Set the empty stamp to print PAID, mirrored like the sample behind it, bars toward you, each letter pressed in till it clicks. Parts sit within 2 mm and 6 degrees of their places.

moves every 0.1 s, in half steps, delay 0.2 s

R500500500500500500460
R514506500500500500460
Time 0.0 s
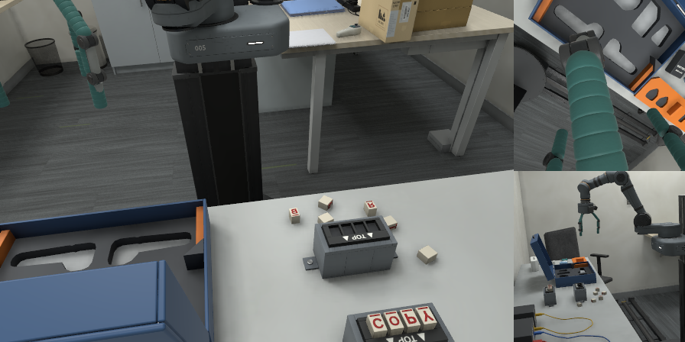C538 R432551360495600496497496400128e449468420

R537516499500498500460
R565524496500494500460
R585530495500492500460
R601534494503490499460
R613536494503490499460
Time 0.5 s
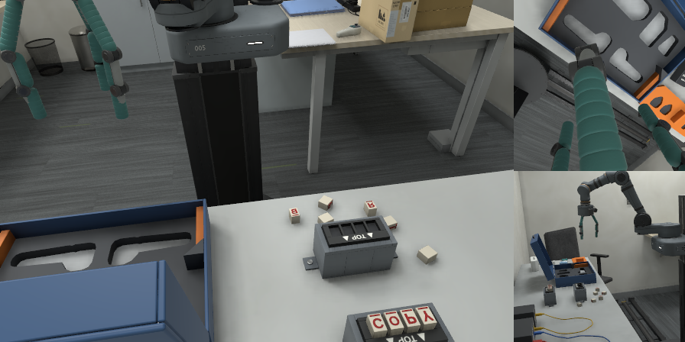C538 R441555360496600496500496400103e453468420

R620536495501488498460
R623536494501488498460
R620534495501486498467
R618534493501486498500
R620534495501486498500
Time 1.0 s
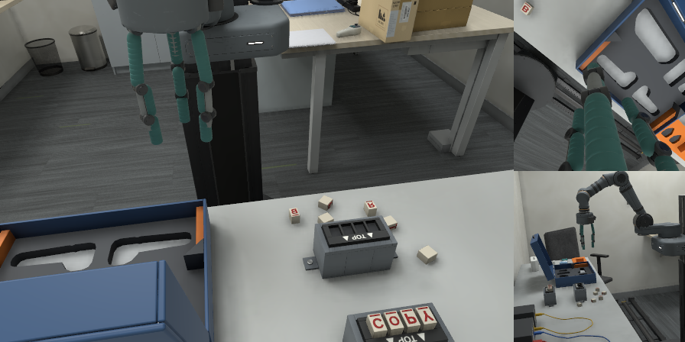C538 R472565358496600497510498401057e467470415

R620534495501486498500
R621534493499484497500
R619534492499484497500
R618536493499484497500
R618538493501484498500
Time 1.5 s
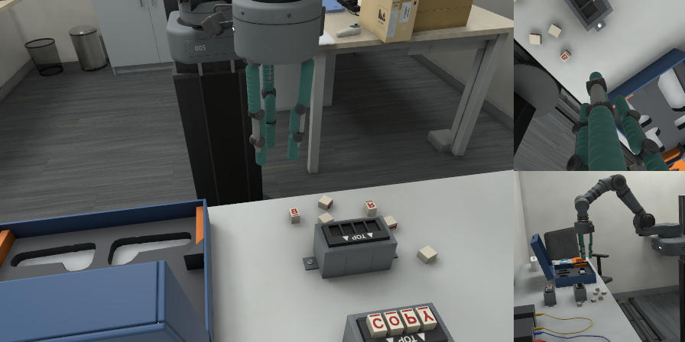C538 R505574356497600498524499403038e485475408

R618540493501484498500
R618544493499484497500
R614548493499484497500
R605550494499484497500
R594554494501486496500
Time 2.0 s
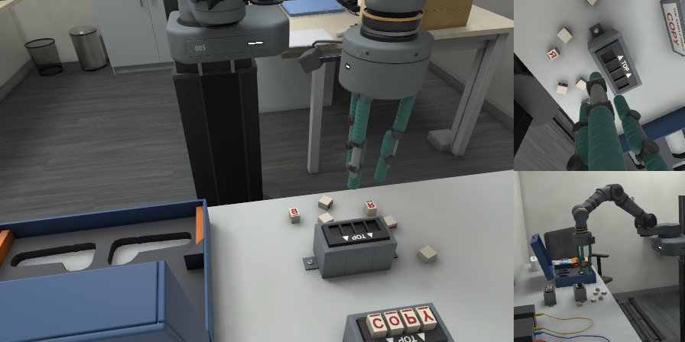C538 R537586355498600500538501407038e507488402

R578554492501488496500
R558554493499490497500
R541552494
R523546494
R511536495
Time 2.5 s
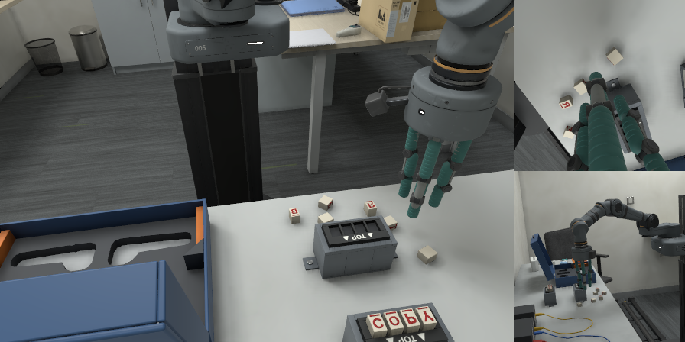C538 R557599354499600501547501412038e523507398

R502522497
R501510498
hold
hold
R499500497
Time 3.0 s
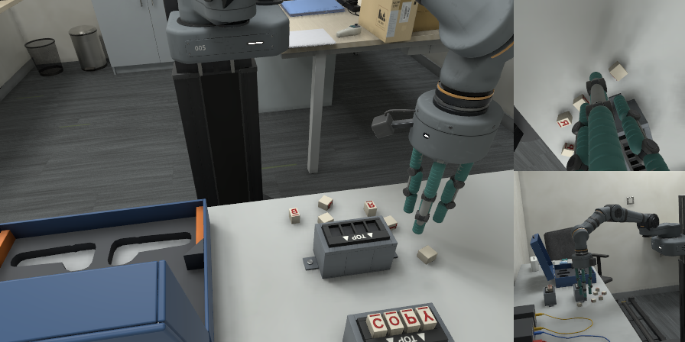C538 R560607353500600500548501412038e526513397

R500510490498498499500
R499520480
R500532476
R500540478
R502542487
R500536493
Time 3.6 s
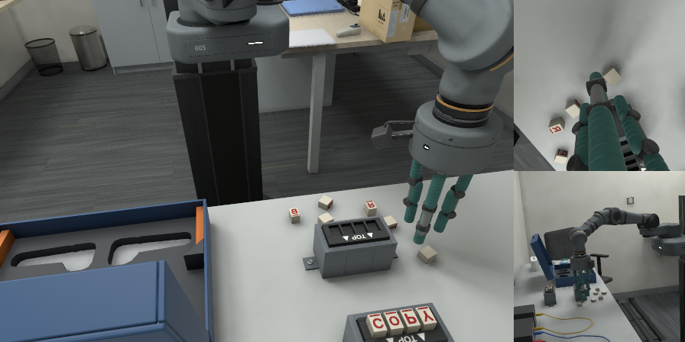C538 R560611350500600500549500413038e527519395

R502526497
R501518498
R501510498
hold
hold
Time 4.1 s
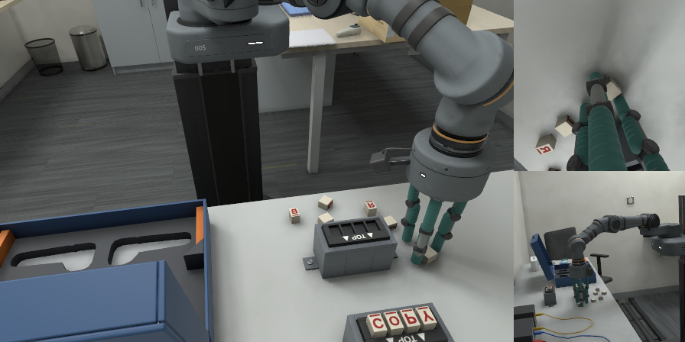C538 R560619348500600500549500413038e527528394

hold
R500500500500500500462
R500500500500502500500
R500500500500504500500
hold
R500496500500502500500
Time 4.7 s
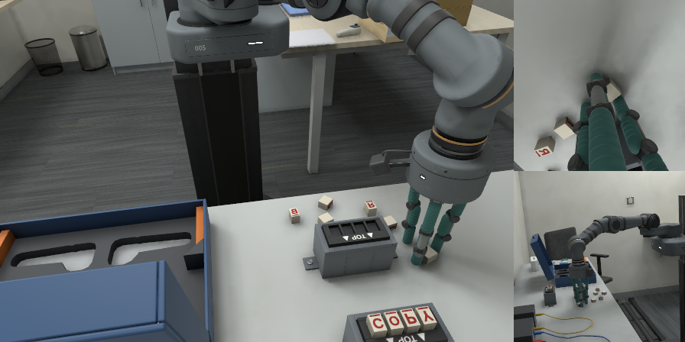C538 R560620348500600500549499413035e527528394

R500492500
R499480502499504497500
R497468501499508494500
R496462499497514486500
R494462498496524478500
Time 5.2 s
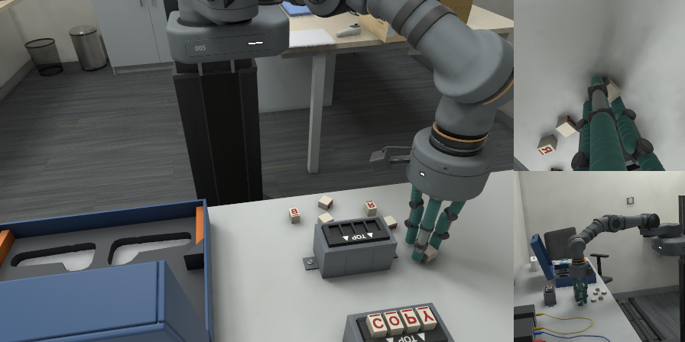C538 R561618348501600499546499411026e527525394

R489460498497534469500
R487458498500540461500
R482458498507546454500
R478460497512550450500
R476464496519552450500
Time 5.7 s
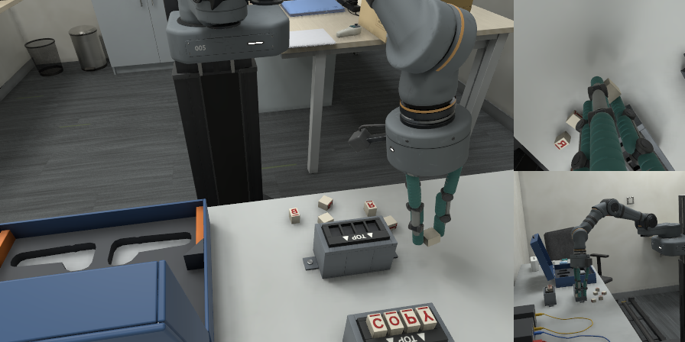C538 R559607348522597493521488403026e514504394

R473468496524550451500e412484486
R475472498531546451500e420500479
R476474496537542450500
R477476494543540452500
R476478496548536455500
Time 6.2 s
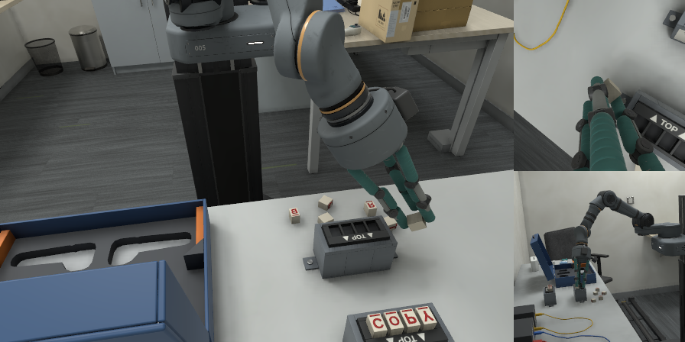C538 R552598347558581489472507404026e492496392

R476482496553532458500
R476484496556528461500
R475488498559524463500
R474490499561520467500
R476494500564514471500
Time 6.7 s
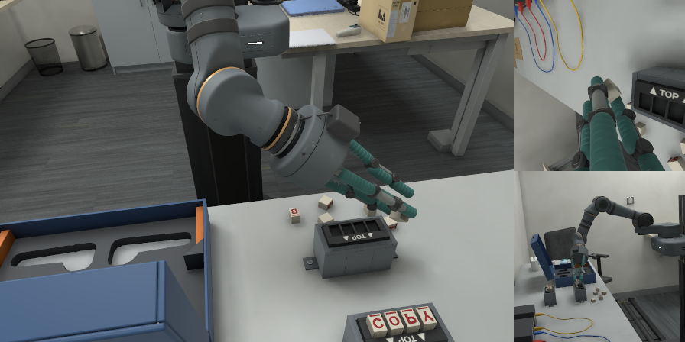C538 R546593346583556497457560433026e475505384

R478498500563510475500
R481502499560508480500
R484504502555506484500
R489504502545502487500
R494508501533500491500
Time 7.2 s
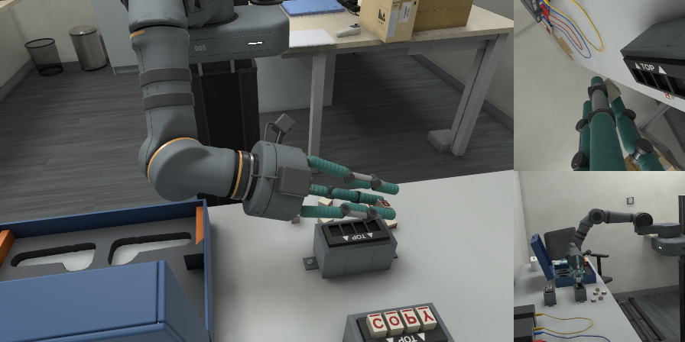C538 R540591346594533509469593480026e466523376

R497514501521500495500
R500516500511500498500
R500510500
hold
hold
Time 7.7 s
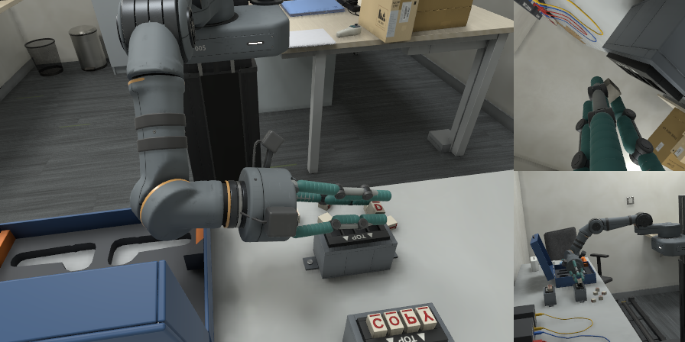C538 R537594346596520517477597512026e464537375

hold
hold
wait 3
R500514500503502499505
R499528502503504499500
R502526501
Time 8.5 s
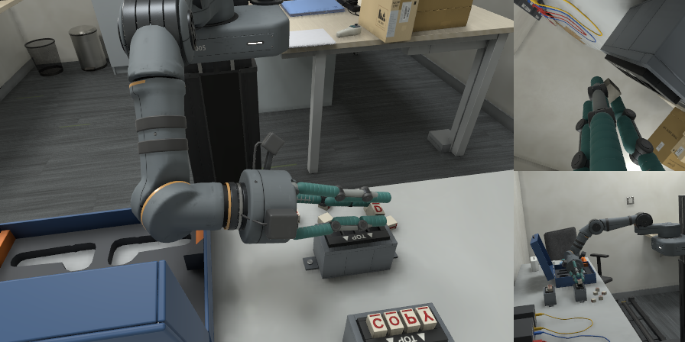C538 R537595346596521517477597512026e464537375

R503514499
R504506501
R506504499
R504502498497500501500
R502502497491500499500
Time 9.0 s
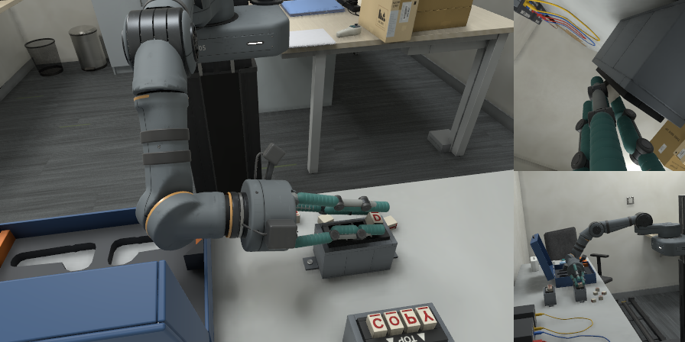C538 R538599347597520515478597514026e464541375

R500504500485500497500
R501504503481500496500
R501506503484500499500
R499504502488500499500
hold
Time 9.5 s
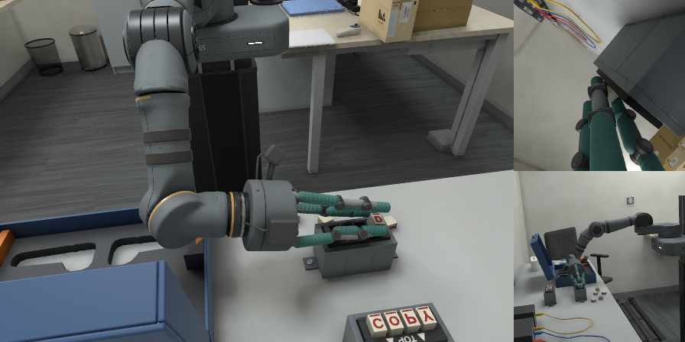C538 R538600347597520513479598504026e464541375

hold
hold
R500502500500500500512
hold
hold
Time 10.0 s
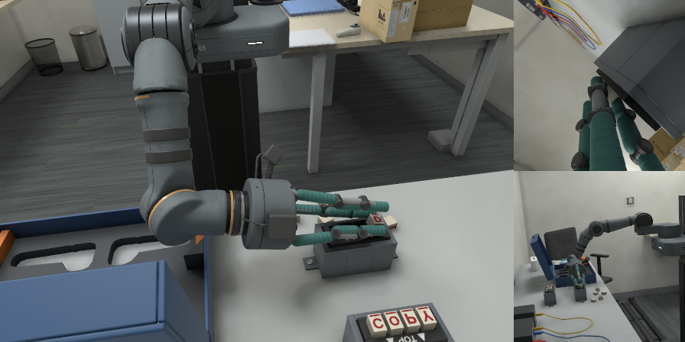C538 R538601347597520512480598499026e464540375

hold
hold
hold
R500496500
R500486500
R502474501501500503500
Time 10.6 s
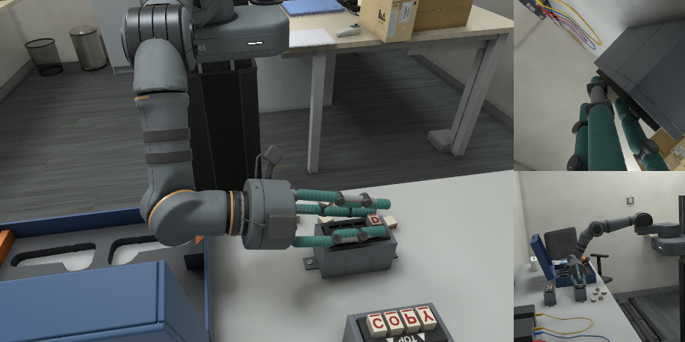C538 R538601347597520512480598499037e464540375

R503466502502502504500
R505462503508502510500
R507468505515504520500
R512472508523508530500
R515478510527512538500
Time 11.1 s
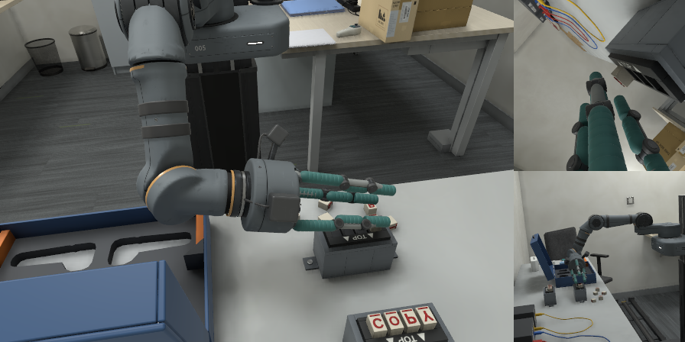C538 R539593347596525511474597503038e465530375

R518484512532516546500
R519490515534522552500
R520496516535526555500
R522504517534532557500
R520510516530536559500
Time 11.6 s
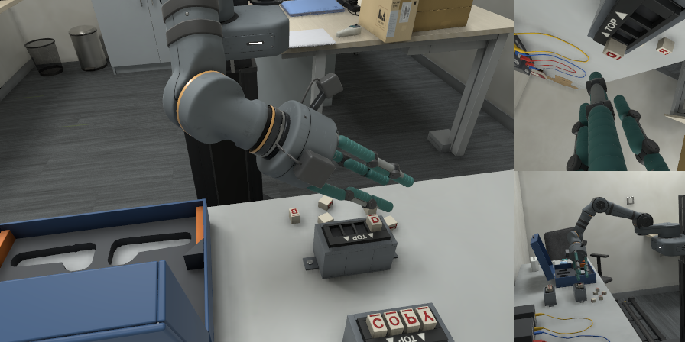C538 R543589350583555510445578531038e475504382

R520514516526540558500
R521520515522544556500
R520526516518546556500
R519532515512546554500
R517536514507544551500
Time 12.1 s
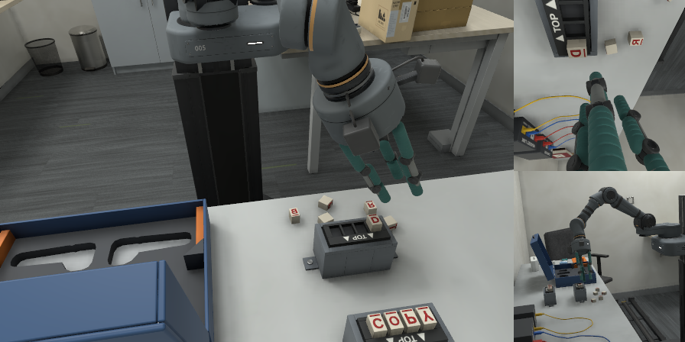C538 R548591355548587506434531568038e495491394

R515540513503540546500
R510542510500534539500
R507542507500526529500
R504540505499518519500
R502538504498510511500
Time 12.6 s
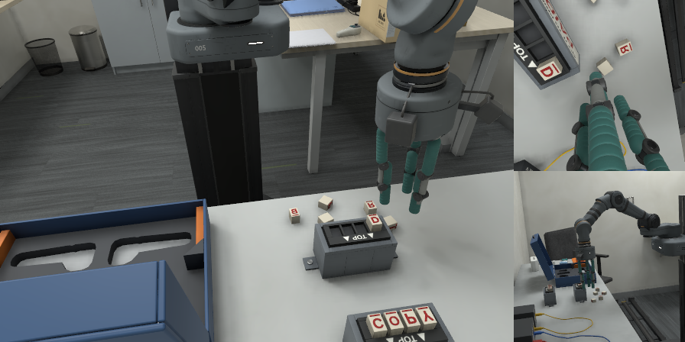C538 R552600358509600501458503590038e518497400

R501534503
R502524501499502502500
R500512500
hold
hold
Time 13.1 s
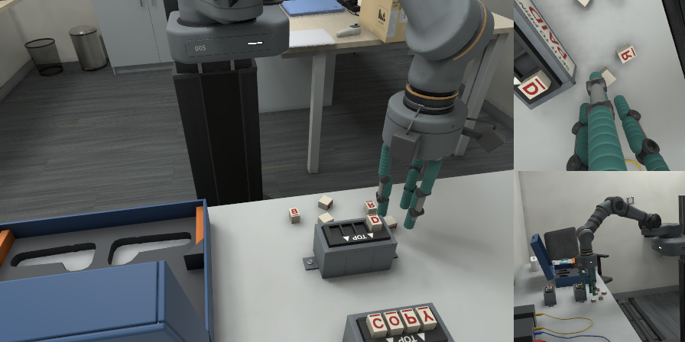C538 R553610359500600500466500594038e525504400

R499516502500498500500
R499532502500496500500
R499538502
R498536499
R498530499
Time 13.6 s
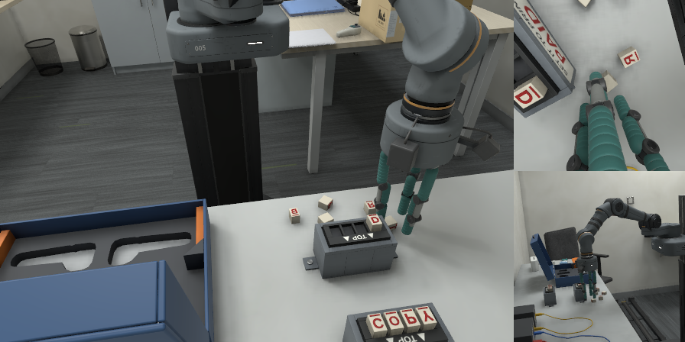C538 R553613359500600500465500594038e525506399

R500520500
R500510500
hold
hold
R500500500500498500462
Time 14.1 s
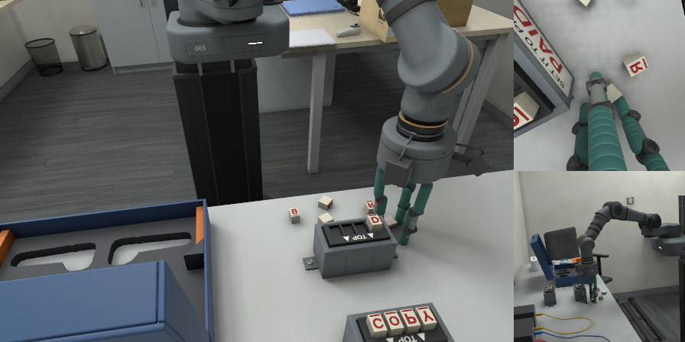C538 R553620359500600500465500594038e526510398

R500500500500496500500
hold
R500500500500498500500
R500496500500498500500
R500490500
R500474500501498498500
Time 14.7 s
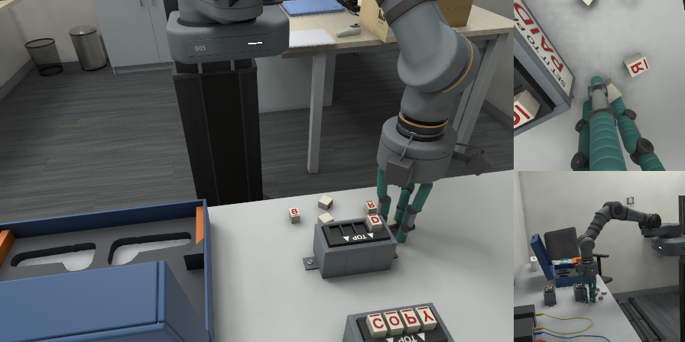C538 R553620359500600500463500593027e526510398

R498456499501496496500
R494440498502492489500
R492432497504484481500
R487428494503474471500
R483430489503468463500
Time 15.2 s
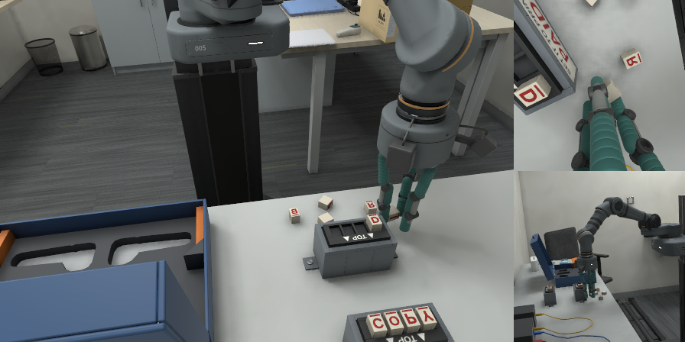C538 R553611359504600500459502591026e523503399

R479436485500464457500
R474444485498460450500
R471454483493460447500
R470464480489462444500
R472474481485462444500
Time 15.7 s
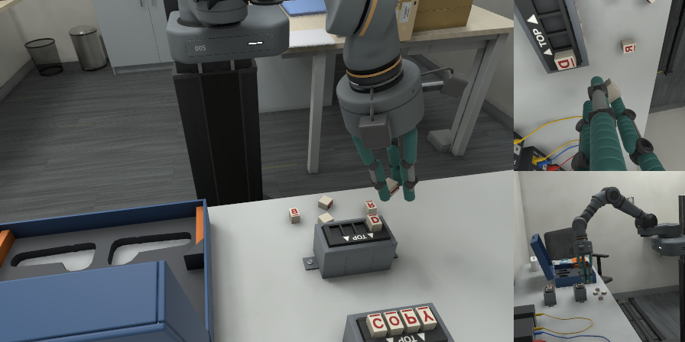C538 R548593356536593506437520575026e501491396

R472480481483464443500
R470486480479468442500
R470492480476472443500
R473502479473478443500
R474510482472480445500
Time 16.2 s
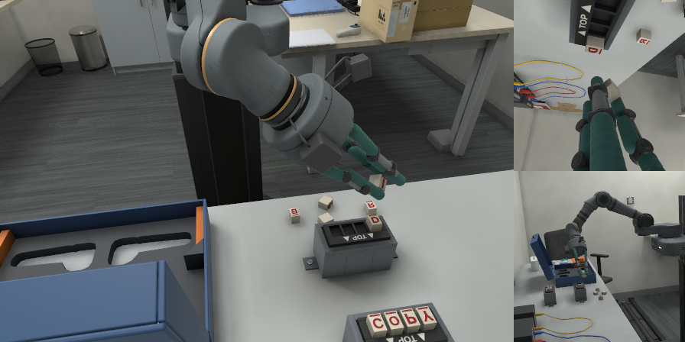C538 R541587352571570512435557550026e477498385

R477516484475484451500
R480522486477490460500
R488526492481494468500
R493526495485496475500
R498528496
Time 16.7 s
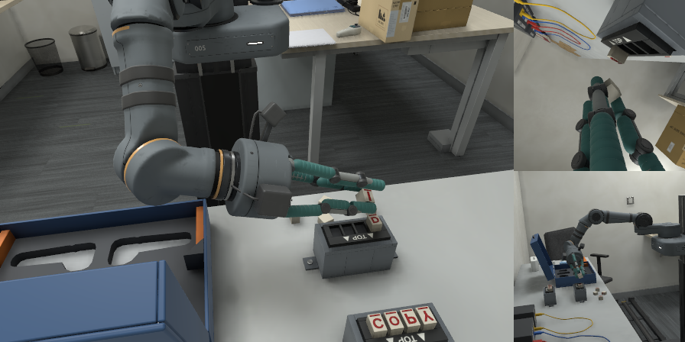C538 R533589347594530516467592520026e462524376

R499528497
R502518501500500500500
hold
hold
hold
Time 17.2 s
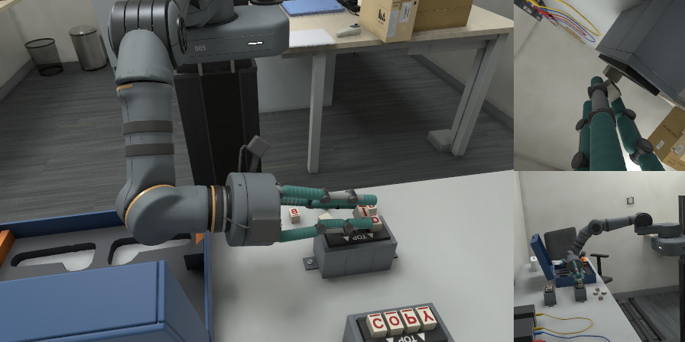C538 R533595346597520516478597513026e460538375

hold
hold
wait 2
R501510498493500500505
R501520498487500498500
R503518499
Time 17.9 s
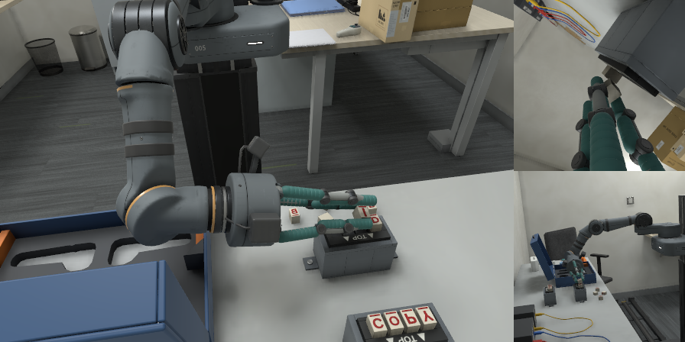C538 R533596346597520516478597512026e460538375

R502512501
R503506499
R506504499497500501500
R504502498496500499500
R504502498491500499500
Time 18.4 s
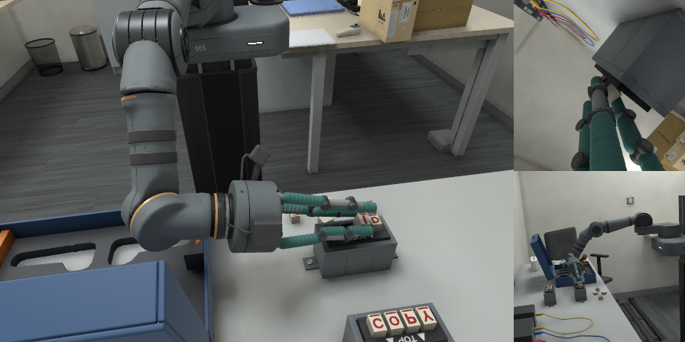C538 R533599346597520515479597507026e461541375

R500502500486500500500
R500504500479500498500
R499504502482500498500
R499506502488500499500
hold
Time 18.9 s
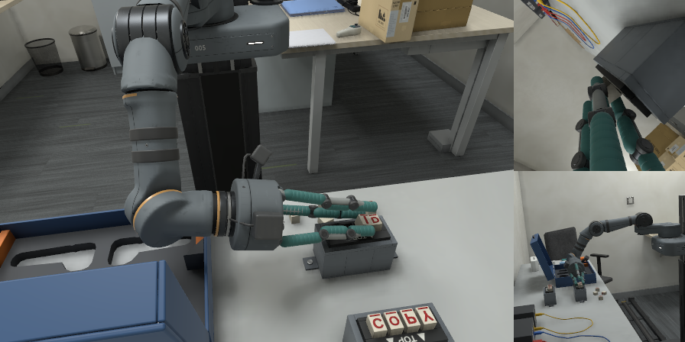C538 R534600346597521513480598495026e461540375

R500502500498500499500
R501500498
hold
R501500498500500500512
hold
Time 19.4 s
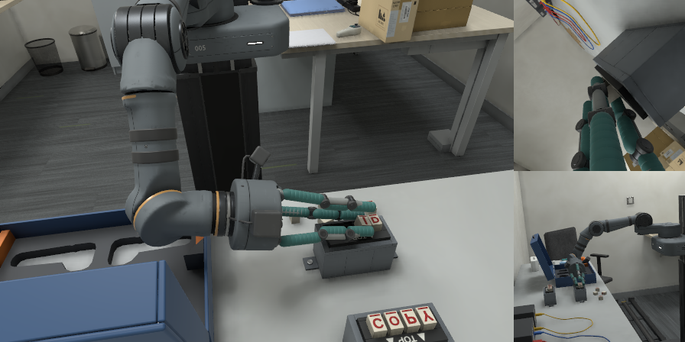C538 R533600347597520512480598492026e461540375

hold
hold
R502500501
R500492500
R500482500499500502500
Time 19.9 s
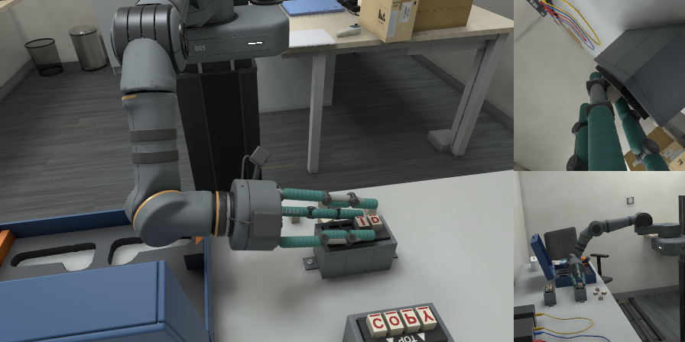C538 R534600346597520512481598492038e461540375

R499476502495500504500
R498476506488498507500
R497482508478494511500
R495486511470490516500
R493492514461486522500
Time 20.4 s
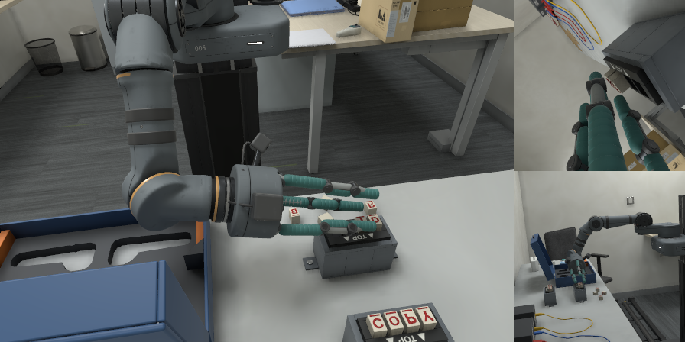C538 R533596347597524511478597488038e461532375

R492494519454482529500
R491496523448476534500
R490500525446470536500
R489506527448466537500
R488508525451462537500
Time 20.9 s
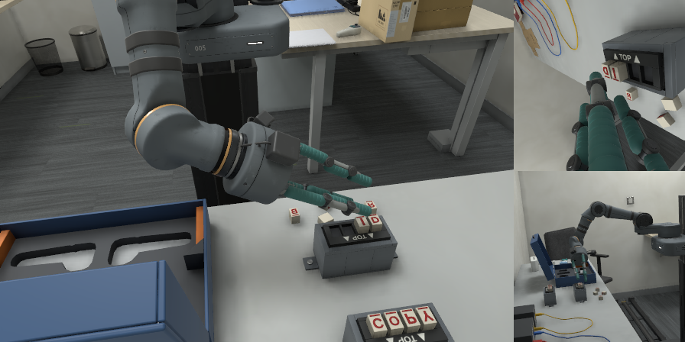C538 R531594351587549510462577449038e464511380

R488510525454458536500
R488512525457456538500
R488514525460452538500
R486516527463450540500
R486518527469448539500
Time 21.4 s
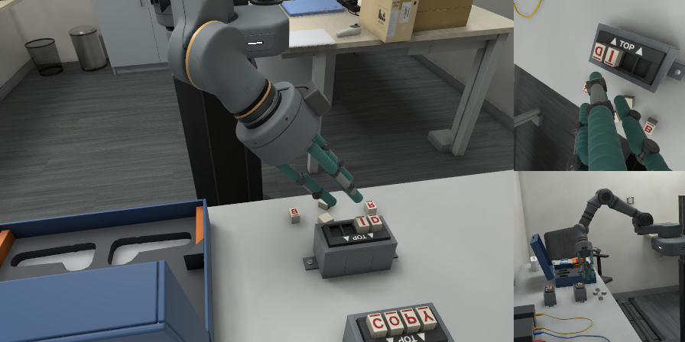C538 R528596359558581507473527408038e473493390

R488518525473446540500
R489522524477446540500
R489526524480448540500
R488526521485454536500
R489524517491460530500
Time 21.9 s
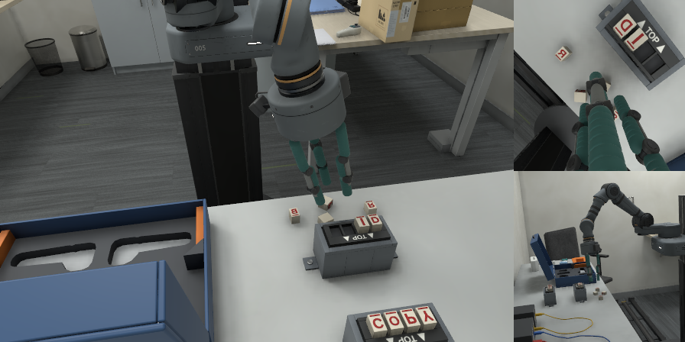C538 R524601365524597503518498402038e487486399

R490522510496470524500
R494522508498478518500
R495524507499488512500
R497524508
R498516503
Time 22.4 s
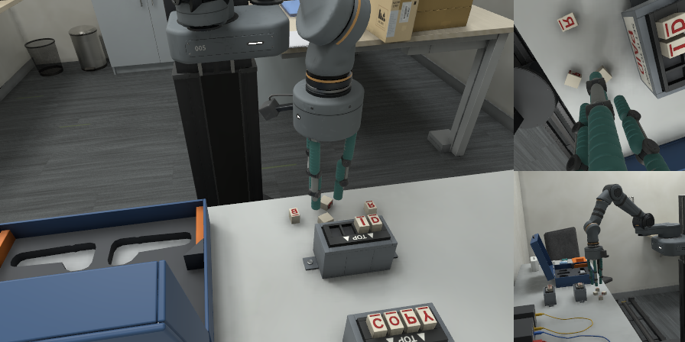C538 R522607369501600500547500412038e499488401

hold
R500500500
hold
R500502500
R502516501
R503530499
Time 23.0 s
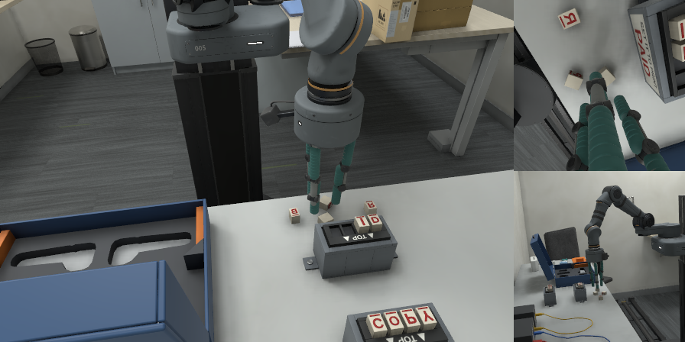C538 R522610369500600500547500412038e501490400

R504536501
R503536499
R502530501
R500520500
R500508500
